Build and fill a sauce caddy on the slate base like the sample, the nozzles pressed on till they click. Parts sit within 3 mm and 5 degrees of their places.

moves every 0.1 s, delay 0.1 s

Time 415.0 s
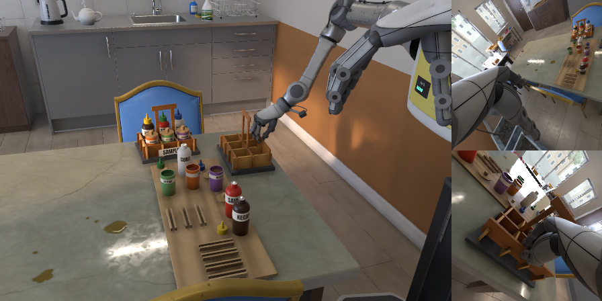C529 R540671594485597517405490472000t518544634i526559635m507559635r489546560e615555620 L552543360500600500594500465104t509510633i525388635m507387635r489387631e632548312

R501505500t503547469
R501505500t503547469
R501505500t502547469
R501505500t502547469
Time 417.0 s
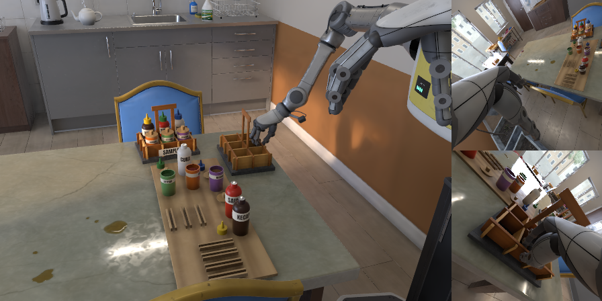C529 R540675594485598516405490472009t517539634i525564635m507564635r489546561e615559620 L552543360500600500594500465104t509510633i525388635m507387635r489387631e632548312

R501494500t498490500m499509500r500497507
R501491499t499494500i500503500m500504500r500497507
R501483500r500499506
R501472500m500499500r500500504e499475501
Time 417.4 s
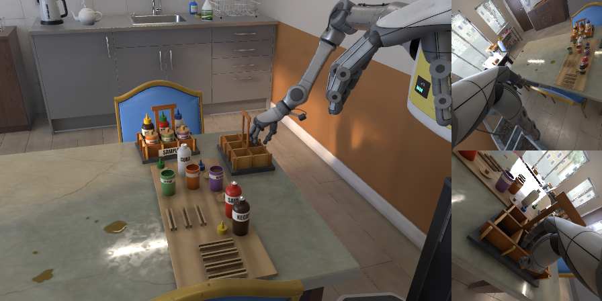C529 R540671594485598516405490472022t515531634i526569635m507570635r489543569e616556620 L552543360500600500594500465104t509510633i525388635m507387635r489387631e632548311

R500461500t500501500
R500451500r500500501
R501446499
R501443499
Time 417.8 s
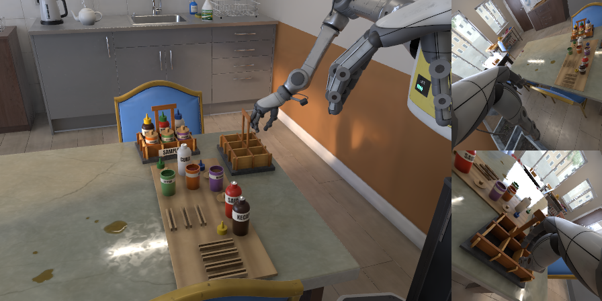C529 R540652594485598516404490472021t516532634i525569635m507570635r489543571e618539620 L552543360500600500594500465104t509510633i525388635m507387635r489387631e632548311

R499446495500499500500
R495453487499498500500
R490466475499497499500
R485479464498496498500
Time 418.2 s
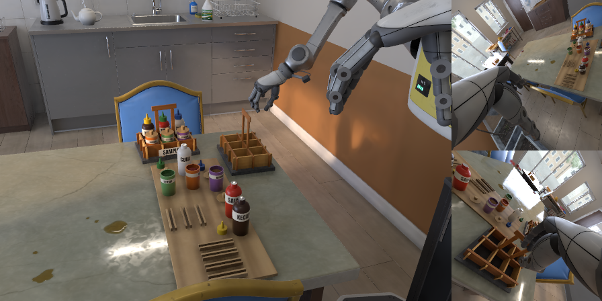C529 R536632586485598515405490469021t516532634i525569635m507570635r489543571e622525618 L552543360500600500594500465104t509510633i525388635m507387635r489387631e632548311

R481492455497495497500
R480500451497494497500
R480507450498494497500
R481514451498494497500
